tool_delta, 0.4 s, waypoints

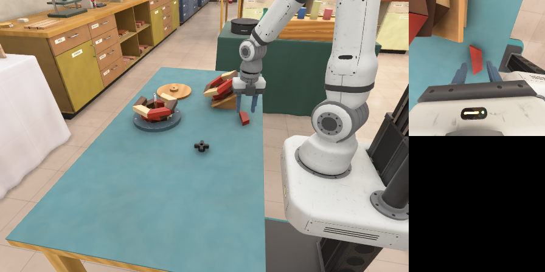R 158 463 806, 0 100 0, 100 0 5, 46. Base. Camera 513, 0 59 81, 100 0 0

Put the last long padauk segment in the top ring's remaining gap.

R500500532500500500500 B500500500
